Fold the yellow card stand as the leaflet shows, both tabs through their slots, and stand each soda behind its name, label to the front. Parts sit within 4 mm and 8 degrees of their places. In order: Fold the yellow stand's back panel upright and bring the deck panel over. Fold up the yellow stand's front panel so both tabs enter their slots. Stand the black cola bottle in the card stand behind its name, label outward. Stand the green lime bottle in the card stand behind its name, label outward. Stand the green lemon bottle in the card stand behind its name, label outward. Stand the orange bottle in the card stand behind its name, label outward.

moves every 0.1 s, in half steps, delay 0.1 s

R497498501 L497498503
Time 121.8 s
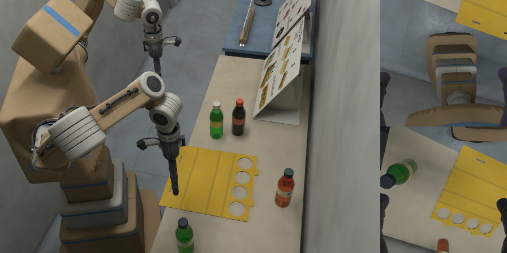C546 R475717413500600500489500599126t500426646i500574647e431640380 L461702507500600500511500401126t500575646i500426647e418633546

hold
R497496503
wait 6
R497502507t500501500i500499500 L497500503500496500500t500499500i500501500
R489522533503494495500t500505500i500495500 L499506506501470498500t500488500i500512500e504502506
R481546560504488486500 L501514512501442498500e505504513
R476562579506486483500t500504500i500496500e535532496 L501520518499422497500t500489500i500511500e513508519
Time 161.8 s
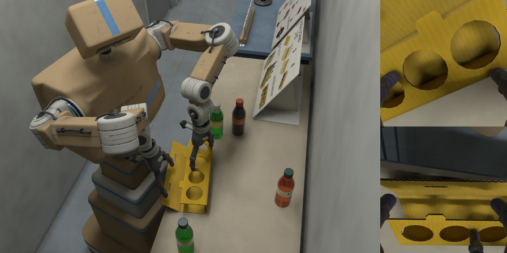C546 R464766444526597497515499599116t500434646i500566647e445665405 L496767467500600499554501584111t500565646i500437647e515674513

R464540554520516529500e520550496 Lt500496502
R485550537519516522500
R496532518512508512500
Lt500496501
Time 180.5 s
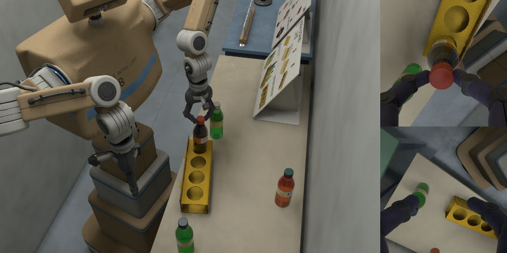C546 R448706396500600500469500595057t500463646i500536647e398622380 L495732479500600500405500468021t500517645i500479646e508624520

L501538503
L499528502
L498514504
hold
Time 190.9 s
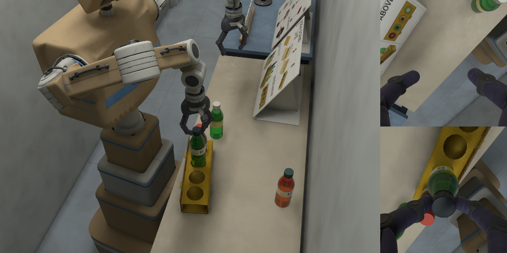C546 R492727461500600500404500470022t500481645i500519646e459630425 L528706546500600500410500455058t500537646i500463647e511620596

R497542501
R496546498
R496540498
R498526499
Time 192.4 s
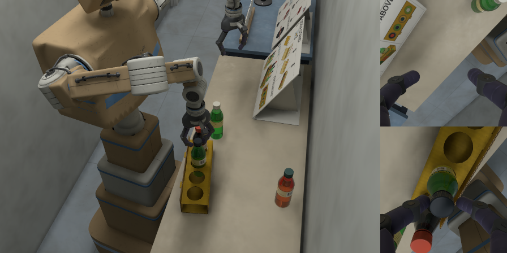C546 R492741461500600500404500470031t500476646i500523647e464640425 L528706546500600500410500455058t500537646i500463647e511620596

Rt500497500
Rt500501500
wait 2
R496488498
R493452492
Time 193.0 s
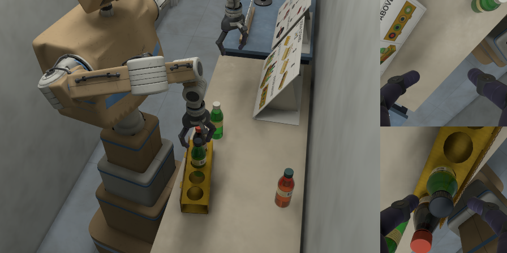C546 R492741461500600500404500470058t500462646i500536647e464640425 L528706546500600500410500455058t500537646i500463647e511620596

R485414480 L496500494
R472404447e447430458 L492514461
R455412415 L487532423
R444430392 L485544394
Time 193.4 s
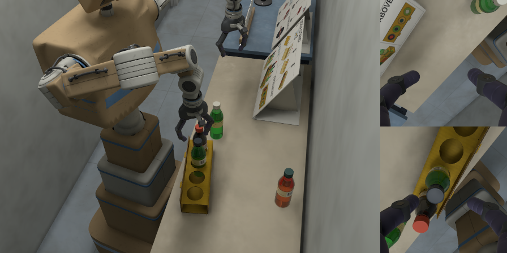C546 R490726456501600500404501470058t500462646i500537647e457629420 L528707543500600500411500455058t500537646i500463647e512620593

R437444383499500502500 L486550383
R436448380 L484552382
R439450388e401482439 L484552387
R442454396e406488452 L483554384
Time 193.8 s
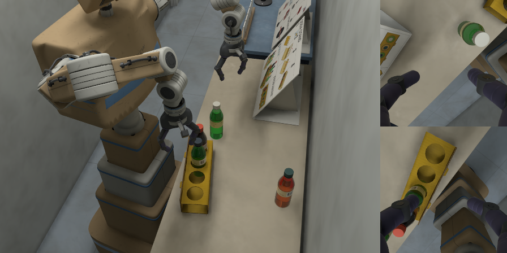C546 R479715435501600501404501470058t500462646i500537647e436621401 L525717522500600501411500455058t500537646i500463647e518625569

R451462416e426494466 L485550389
R469476448 L486548397
R488490483 L489538415
L495522454
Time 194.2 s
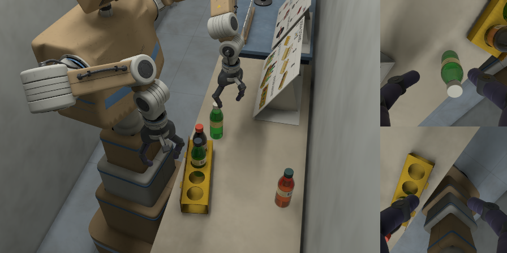C546 R467706414501600501405501470058t500462646i500537647e419620393 L522729495499600501411500455058t500537646i500463647e516635544

L498506486
hold
hold
L486498531t500495500i500505500
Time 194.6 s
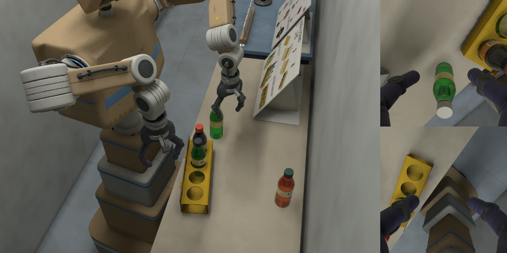C546 R467706414500600500404500470058t500462646i500537647e419619393 L521732488500600500410500455058t500537646i500463647e514638538

L471502562
L464508578t500495500i500505500
L462514577t500495500i500505500
R499498502 L469522563t500495500i500505500
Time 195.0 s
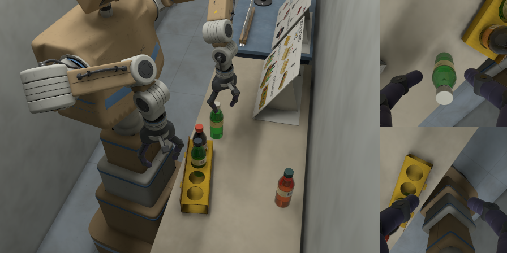C546 R467706414500600500404500470058t500462646i500537647e419619393 L516733498501600500410500455049t500533646i500467647e518636547

L478528543t500495500i500506500e510512516
L487530523t500495500i500506500
L496526509t500495500i500506500
L498514504t500495500i500506500
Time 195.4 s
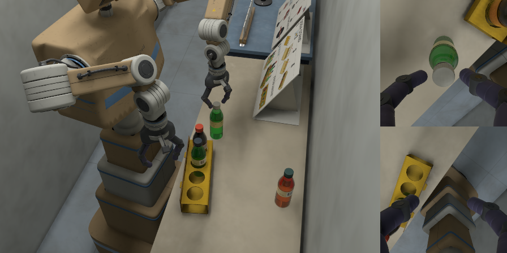C546 R468706414500600500404500470058t500462646i500537647e419619393 L512739508500600500410500455038t500527646i500472647e521638552

Lt500495500i500506500
Lt500495500i500506500
L499498502t500495500i500501500
Lt500495498i500509497
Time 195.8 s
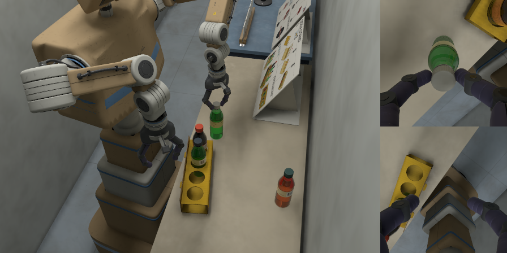C546 R467706414500600500404500470058t500462646i500537647e419619393 L512741508500600500410500455025t500520646i500479647e522640552

Lt500485493i500525489
L498490504t500476488i500538479
L499452502t500474487i500539478
L502410501t500474487i500539478
L509386500
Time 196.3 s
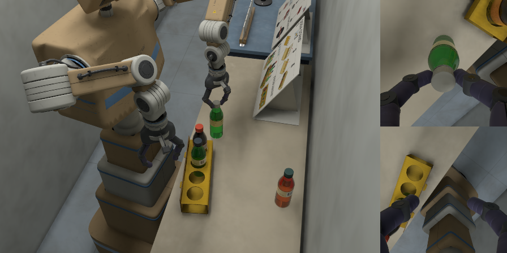C546 R468706414500600500404500470058t500462646i500537647e419619393 L512738508500600500410500455021t500519645i500481646e521637553

L516386499
L512428497
L504472500
hold
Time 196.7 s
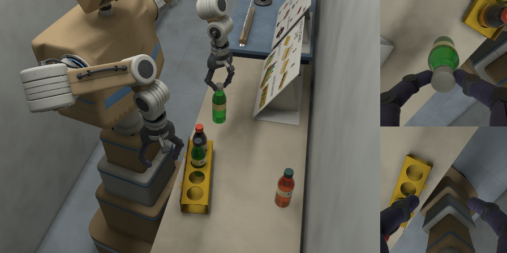C546 R467706414500600500404500470058t500462646i500537647e419619393 L514718507500600500410500455021t500519645i500481646e516625558

hold
hold
B502498493
B506494480
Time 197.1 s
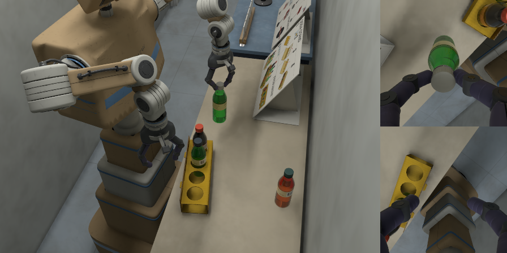C546 R468706414500600500404500470058t500462646i500537647e419619393 L515717507500600500411500455021t500519645i500481646e516625558

B511490466
B514486453
B517482442
B519480435
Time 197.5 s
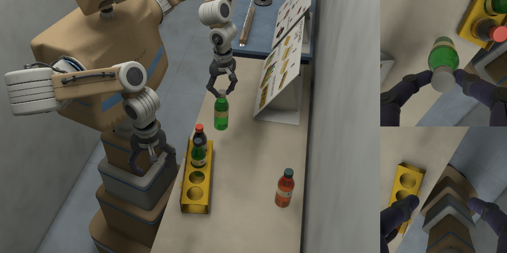C546 R460706405500600500402500480058t500462646i500537647e410619389 L516717493500600500407500464021t500519645i500481646e522625543

L495496502 B521478429
B522476425
B522477427
B521479432
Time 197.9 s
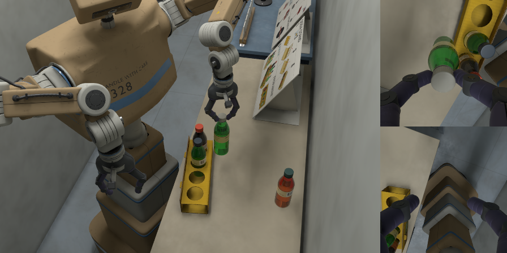C546 R440706387500600500400500500058t500462646i500537647e387619382 L513717462500600500401500484021t500519645i500481646e530625510

B519481439
B516483447
B512487459
B508492473
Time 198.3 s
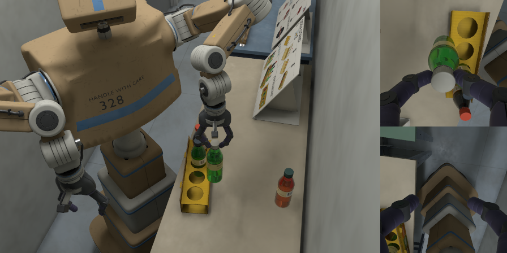C546 R420706375500600500402500519058t500462646i500537647e367619380 L505717435500600500400500503021t500519645i500481646e531625479

L502496505 B504496487
hold
hold
hold
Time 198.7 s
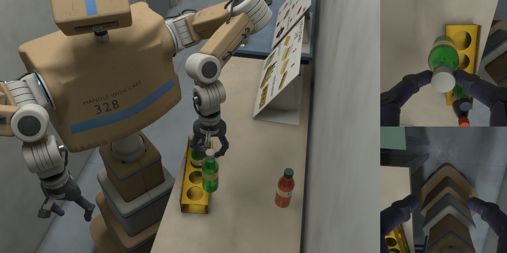C546 R414706372500600500403500524058t500462646i500537647e361619380 L502717428500600500400500508021t500519645i500481646e530625471

hold
hold
hold
hold
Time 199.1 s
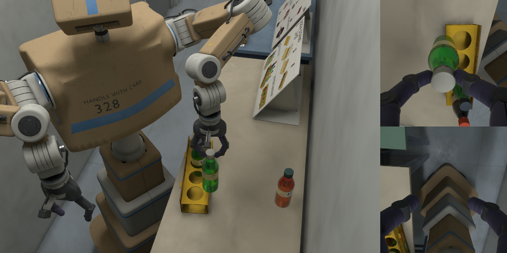C546 R414706372500600500403500524058t500462646i500537647e361619380 L502717428500600500400500508021t500519645i500481646e530625471

L497496503500470500500
L492498503500440500500
L489500504500420500500
L489500504500408500500
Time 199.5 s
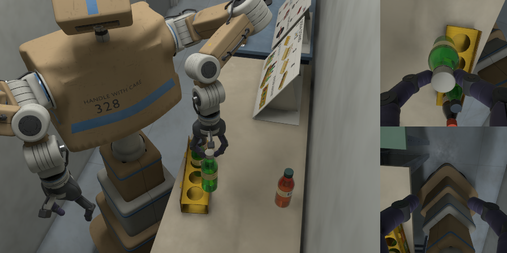C546 R414706372500600500403500524058t500462646i500537647e362619380 L501717428500600500401500486021t500519645i500481646e530626470

L489500504500404500500
L488500503500404500500
L488498503500402500500
L488498503500404500500e494510489
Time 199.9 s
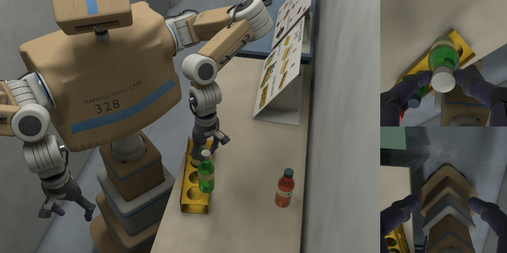C546 R414706372500600500403500524058t500462646i500537647e362619380 L499718428500600500434500425021t500519645i500481646e531630468

L488500503500402500500e487494494
L488500503500404500500e489494495
L488498503500402500500e495506491
L488498503500402500500e496510489
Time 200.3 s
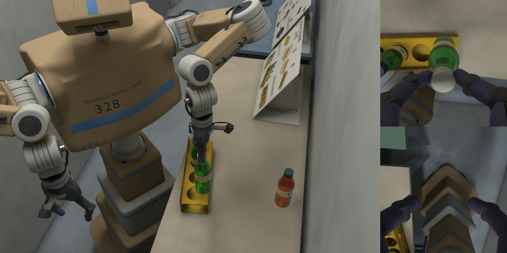C546 R414706372500600500403500524058t500462646i500537647e362619380 L496719428500600500500500400021t500519645i500481646e530630467

L489500504500402500500e490498493
L489500504500404500500e492498494
L489498504500402500500e497508492
L488500503500402500500e494504493
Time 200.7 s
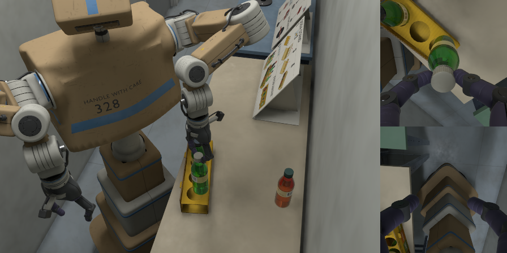C546 R414706372500600500403500524058t500462646i500537647e362619380 L494720428500600500566500425021t500519645i500481646e528630465

L488500503500402500500e489496495
L488498503500402500500e494504493
L488498503500400500500e498512490
L489502504500404500500e492500494
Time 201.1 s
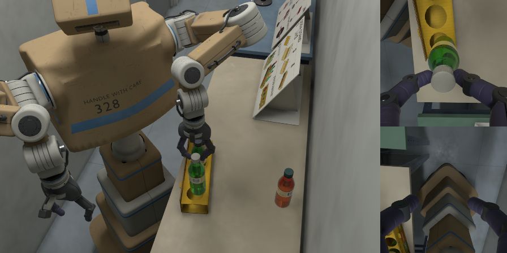C546 R414706372500600500403500524058t500462646i500537647e362619380 L491720428500600500599500489021t500519645i500481646e527631464

L492512503500418500500e492500494
L492518503498434499500e498514490
L494512504497458501500e502516492
Le503506499
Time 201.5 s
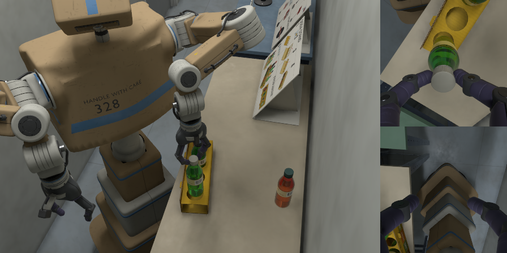C546 R414706372500600500403500524058t500462646i500537647e362619380 L489723428500600500587500550021t500519645i500481646e526633462

hold
hold
L498500510
L496506514
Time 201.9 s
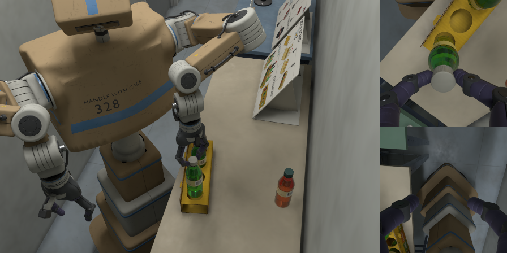C546 R414706372500600500403500524058t500462646i500537647e362619380 L489724428500600499584500555021t500519645i500481646e526633462

L497512512
L499518506
L500526504
L501534503
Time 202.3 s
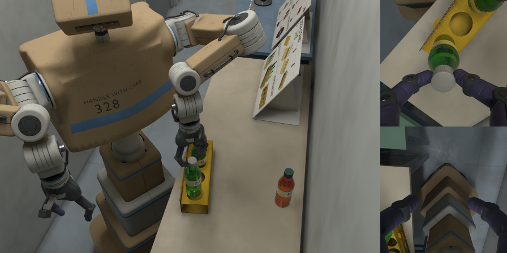C546 R414706372500600500403500524058t500462646i500537647e362619380 L488727430500600499584500555021t500519645i500481646e527635461

L501542503
L500546504500500500500
L500540504
L501526503
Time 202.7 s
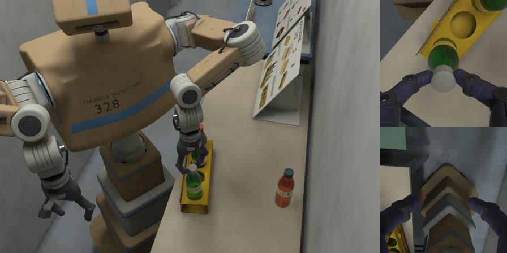C546 R414706372500600500403500524058t500462646i500537647e362619380 L488737430500600500584500555021t500519645i500481646e527642458

L501512503
hold
hold
L500498504t500480491i500531485
Lt500493498i500511497
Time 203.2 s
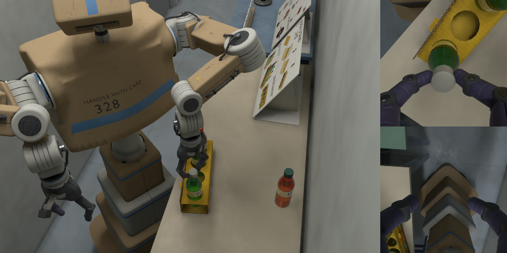C546 R414706372500600500403500524058t500462646i500537647e361619380 L488741430500600500584500555021t500519645i500481646e527645457

L501496503t500501500i500499500
Lt500503500i500497500
Lt500504500i500495500
Lt500517500i500483500
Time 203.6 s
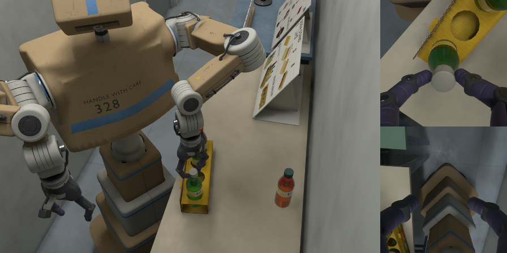C546 R414706372500600500403500524058t500462646i500537647e362619380 L488741430500600500584500555025t500521646i500479647e527645457

Lt500517500
Lt500511500i500489500
hold
hold
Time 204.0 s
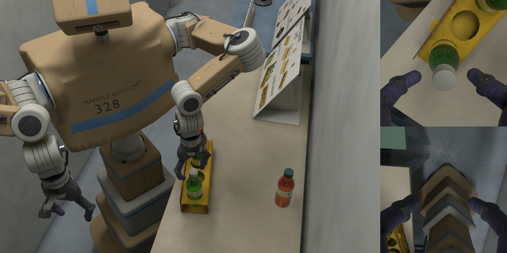C546 R414706372500600500403500524058t500462646i500537647e362619380 L488741430500600500584500555057t500537646i500464647e527645457

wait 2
L503490503
L511454505e505462518
L526422510500504500500
L568430520500510500500
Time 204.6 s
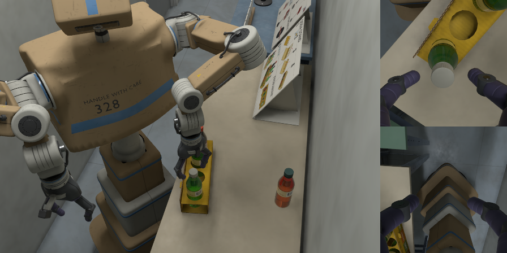C546 R414706372500600500403500524058t500462646i500537647e362620380 L489737430500600500584500555058t500537646i500463647e527642459

L607462530500516500500
L629490536502518501500
L633506535503518499500
L632510535501518498500e552508573
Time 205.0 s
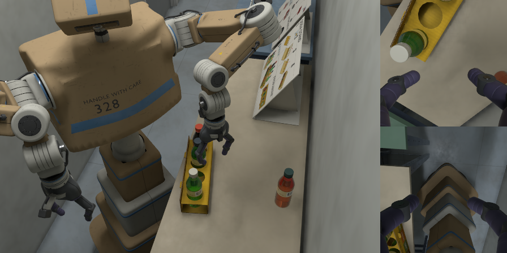C546 R414706372500600500403500524058t500462646i500537647e362619380 L509728435499600499589501546058t500537646i500463647e540636474

L627510535499518497500e543510569
L632510535499520497500e536510565
L632510535501520498500
L617508532501516498500
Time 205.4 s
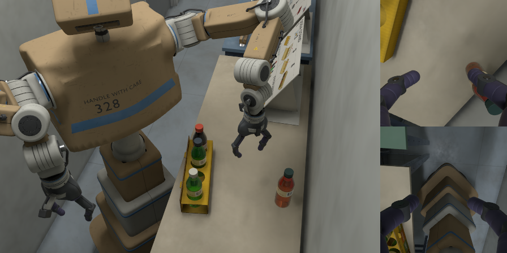C546 R414706372500600500403500524058t500462646i500537647e361619380 L538731441499600499594501533058t500537646i500463647e551638490

L600508527499514497500
L557502515
L519498507
hold
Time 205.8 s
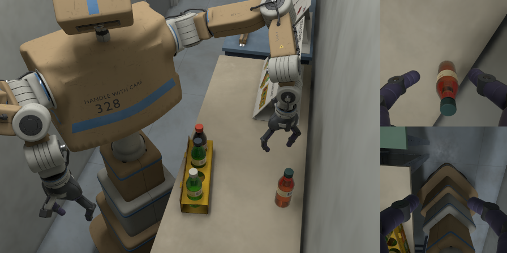C546 R414706373500600500403500524058t500462646i500537647e361619380 L559733447499600499597501524058t500537646i500463647e554641497

L496498500501500498500
L498498495t500495500i500505500
L505498471
L513500444t500495500i500505500
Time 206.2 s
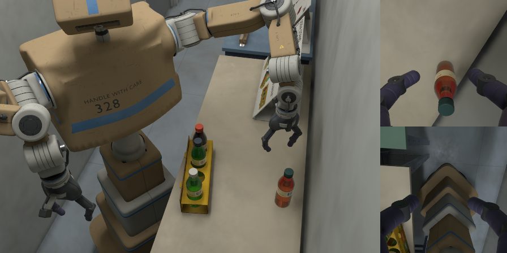C546 R414706373500600500403500524058t500462646i500537647e362619380 L559733447500600500597500523058t500537646i500463647e554641496

L517506426t500496500i500505500
L517514426t500496500i500505500e473532421
L514522441t500496500i500505500e476544432
L508528464t500495500i500506500e481536451
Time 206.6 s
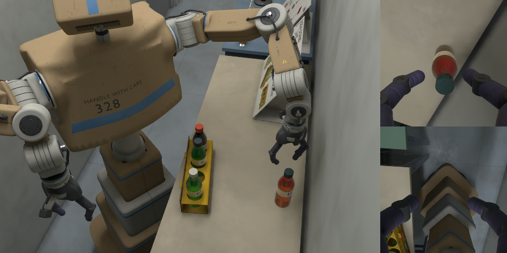C546 R414706372500600500403500524058t500462646i500537647e362619380 L563735432499600500597500523044t500530646i500470647e549644482

L503530484t500496500i500506500
L499524497t500496500i500506500
L499514502t500496500i500506500
Lt500496500i500506500
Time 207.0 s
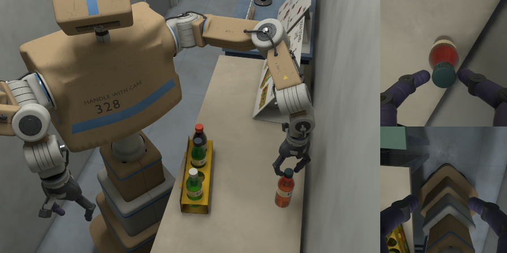C546 R414706372500600500403500524058t500462646i500537647e361620380 L564741427500600500597500523032t500525646i500477647e547650475

Lt500496501i500506500
Lt500501500i500502499
Lt500490497i500516494
Lt500480491i500530485
L494492504t500472487i500538478
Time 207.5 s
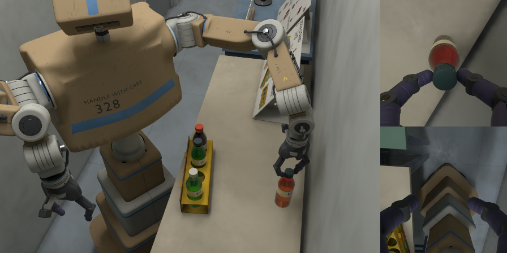C546 R414706372500600500403500524058t500462646i500537647e361620380 L564742427500600500597500523025t500522646i500481647e547651475

L474468508
L447444515500498500500t500473487i500538478
L417440523500496500500
L394454530500496500500
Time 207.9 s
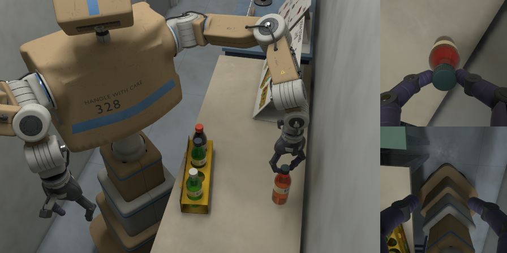C546 R414706372500600500403500524058t500462646i500537647e361620380 L559736428500600500597500524022t500520645i500482646e548646479

L382462531500494500500e498470514
L382466531501494503500e487462500
L379466532501494503500e480464491
L381468533503494503500e479474484
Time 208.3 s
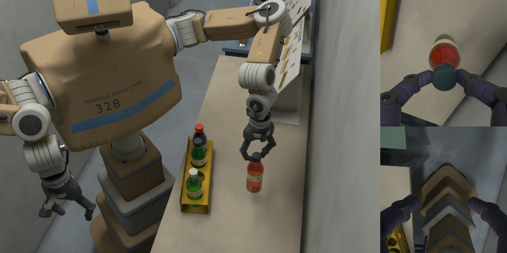C546 R414706373500600500403500524058t500462646i500537647e361619380 L538729433501600499596499527022t500520645i500482646e548639484

L379468532503494503500e474476475
L382468531501494503500e466474469
L381468533501494503500
L386474531
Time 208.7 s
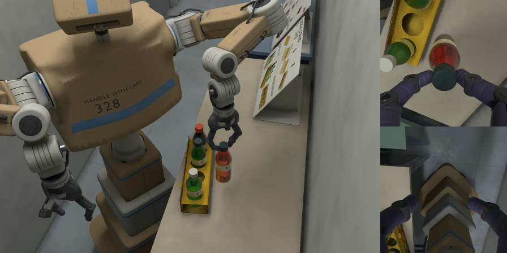C546 R414706372500600500403500524058t500462646i500537647e362619380 L510722441501600499595499532022t500520645i500482646e542633479

L412502523502496501500
L446530512
L473526505
hold
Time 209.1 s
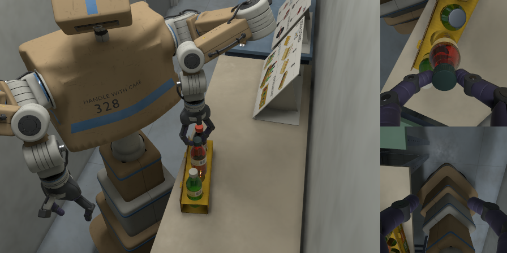C546 R414706372500600500403500524058t500462646i500537647e362619380 L491722445501600500594499535022t500520645i500482646e534631470

L500498504
L500496504499500502500
hold
hold
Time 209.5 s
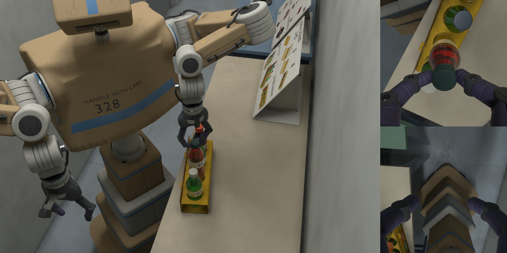C546 R414706372500600500403500524058t500462646i500537647e362619380 L491724445500600500594500535022t500520645i500482646e534633469

L497510505
L495524506
L496534505
L499538502
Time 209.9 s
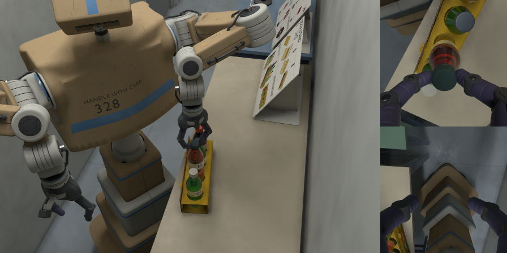C546 R414706372500600500403500524058t500462646i500537647e362619380 L490727446500600500594500535022t500520645i500482646e534635467

L501542503
L500546504e499532484
L498540504
L501528503
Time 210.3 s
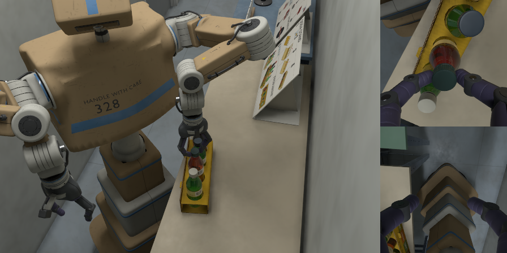C546 R414706372500600500403500524058t500462646i500537647e362619380 L490737446500600500594500535022t500520645i500482646e534642463

L501512503
hold
hold
hold
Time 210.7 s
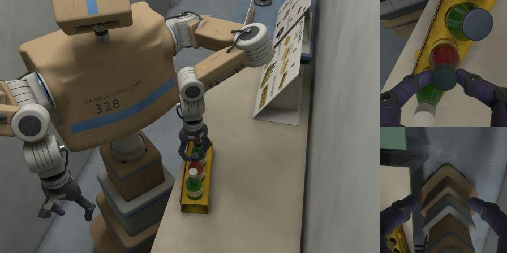C546 R414706372500600500403500524058t500462646i500537647e362619380 L490741446500600500594500535022t500520645i500482646e533645462

Lt500486495i500521492
Lt500499500i500501500
Lt500502500i500498500
Lt500504500i500496500
Lt500510500i500489500
Lt500519500i500482500
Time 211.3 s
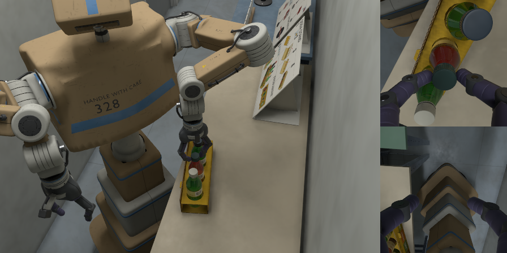C546 R414706372500600500403500524058t500462646i500537647e362619380 L490741446500600500594500535028t500523646i500479647e533645462

Lt500513500i500486500
Lt500505500
hold
hold
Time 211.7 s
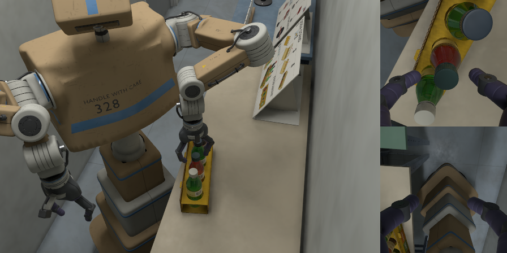C546 R414706372500600500403500524058t500462646i500537647e362619380 L490741446500600500594500535058t500538646i500463647e533645462

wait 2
L503476503
L506438505
L529412509
L559408514
